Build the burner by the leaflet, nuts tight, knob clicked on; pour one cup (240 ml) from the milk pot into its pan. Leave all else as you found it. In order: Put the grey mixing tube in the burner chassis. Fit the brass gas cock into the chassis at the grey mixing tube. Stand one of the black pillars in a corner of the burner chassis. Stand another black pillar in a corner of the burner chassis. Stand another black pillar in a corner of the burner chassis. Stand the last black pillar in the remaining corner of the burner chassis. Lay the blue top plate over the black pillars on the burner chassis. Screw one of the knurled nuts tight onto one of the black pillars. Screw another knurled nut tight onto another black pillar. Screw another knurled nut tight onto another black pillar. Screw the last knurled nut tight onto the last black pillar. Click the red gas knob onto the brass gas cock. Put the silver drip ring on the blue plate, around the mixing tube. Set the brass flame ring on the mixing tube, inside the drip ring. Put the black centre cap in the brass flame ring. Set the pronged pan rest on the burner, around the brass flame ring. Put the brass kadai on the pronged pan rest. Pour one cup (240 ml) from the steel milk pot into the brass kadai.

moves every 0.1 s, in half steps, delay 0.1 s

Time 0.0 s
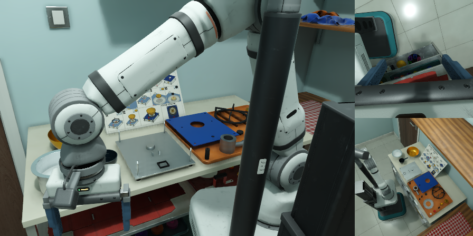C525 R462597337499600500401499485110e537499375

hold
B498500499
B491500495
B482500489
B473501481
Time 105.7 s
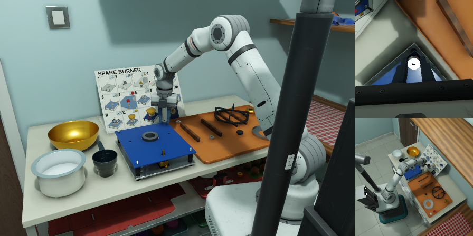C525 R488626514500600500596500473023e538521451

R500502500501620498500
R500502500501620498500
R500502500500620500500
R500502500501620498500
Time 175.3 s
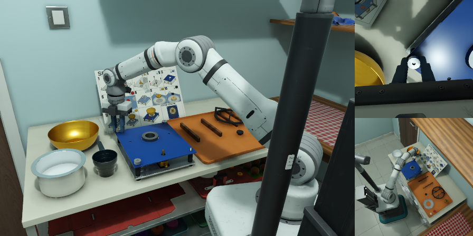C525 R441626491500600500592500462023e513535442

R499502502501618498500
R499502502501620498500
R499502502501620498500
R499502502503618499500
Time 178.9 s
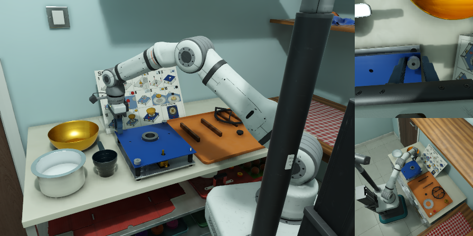C525 R441627491500600500447500585032e513536442

R502498501499380502500
R498498499500382500500
R498500499500382500500
R500500500500382500500
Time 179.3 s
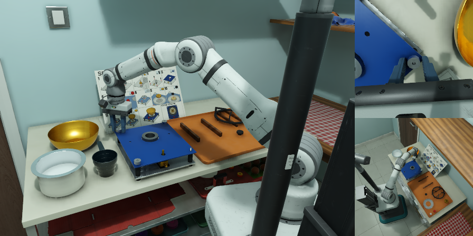C525 R441627491500600500402500518032e513536442

R500500500498380499500
R500498500498380499500
R500500500498382499500
R500500500499382502500
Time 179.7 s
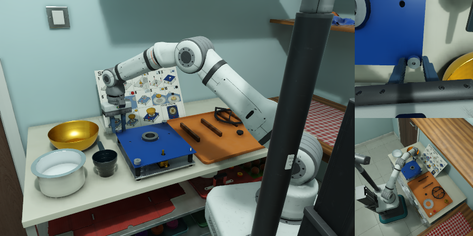C525 R441627491500600500421500439032e513536442

R500498500499382502500
R500500500500382500500
R500500500500382500500
R500500500498380499500
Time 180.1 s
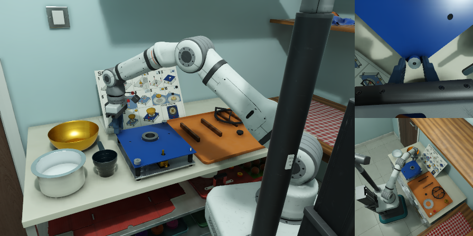C525 R441627491500600500490500400032e513536442

R500500500498380499500
R500500500500382500500
R501498498499382502500
R501498498499382502500
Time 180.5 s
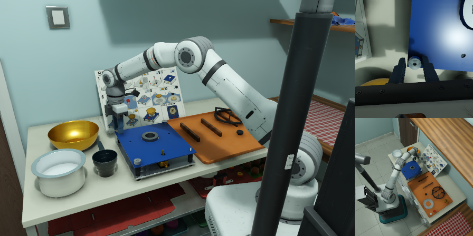C525 R441627491500600500567500426032e513536442

R500500500498380499500
R500500500500380500500
R500500500500382500500
R501498498499382502500
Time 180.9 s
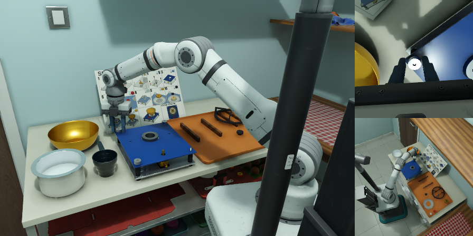C525 R441627491500600500600500499032e513536442

R500500500498382499500
R500500500498406499500
R502500501500450500500
hold
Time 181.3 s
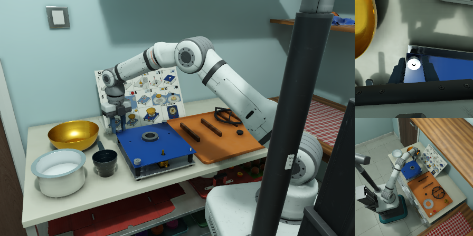C525 R441627491501600500576500565032e513536442

hold
R500500500500500500492
hold
hold
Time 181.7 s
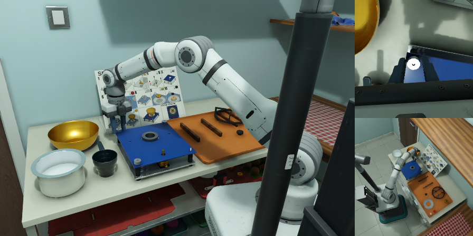C525 R441627491500600500574500567028e513536442

R500500500500500500492
hold
R500500500500500500492
R500500500500526500500
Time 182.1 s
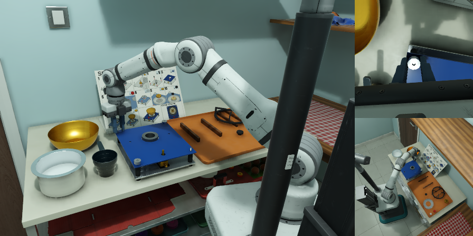C525 R441627491500600500574500567023e513536442

R500500500500570500500
R500500500500604500500
R500500500500616500500
R500500500502618501500
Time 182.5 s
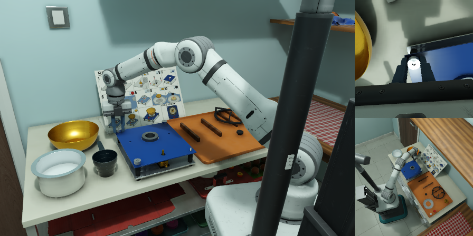C525 R441627491500600500597500522023e513536442

R500500500503618499500
R498500499501618498500
R498500499500620500500
R497500501500620500500
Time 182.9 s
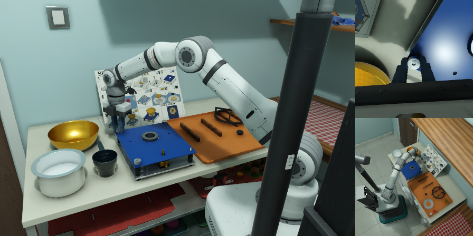C525 R441627491500600500583500444023e513536442

R497500501501618498500
R497500501501618498500
R497500501503618499500
R497500501502620501500
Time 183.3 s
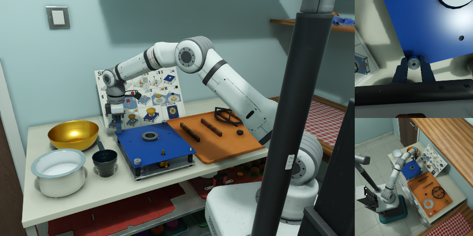C525 R441627491500600500515500401023e513536442

R497500501502620501500
R499500502502620501500
R499500504502618501500
R499500504503618499500
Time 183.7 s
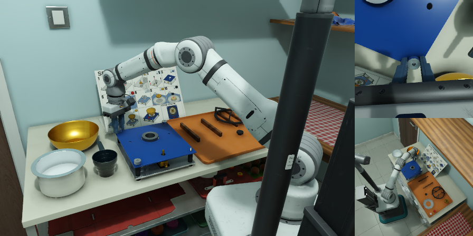C525 R441627491500600499437500423023e513536442

R499500504503618499500
R499500504503620499500
R499500504503620499500
R501500503503618499500
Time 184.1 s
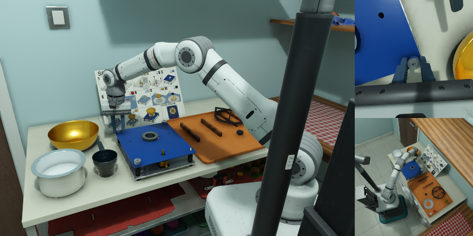C525 R441627491500600499400500494023e513536442

R501500503503618499500
R501500503503618499500
R501500503503620499500
R501500503503620499500
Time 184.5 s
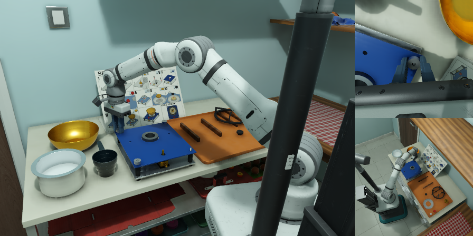C525 R441627491500600500428500569023e513536442

R501500503501620498500
R501500503501618498500
R502500501501618498500
R502500501501594498500
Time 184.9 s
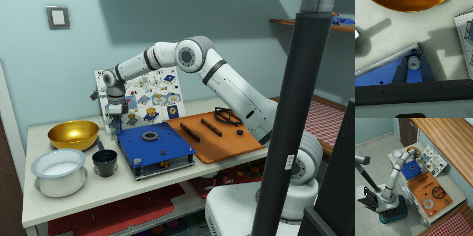C525 R441627491500600500502500600023e513536442

R502500501501550498500
hold
hold
hold
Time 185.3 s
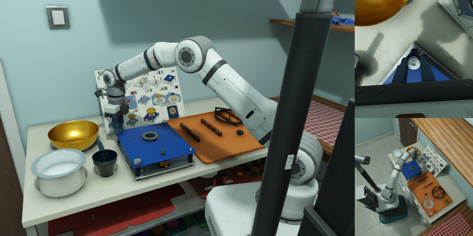C525 R441627491500600500534500594023e513536442

R502500501500500500510
R502500501500500500509
hold
R498498499
R498498499501476498500
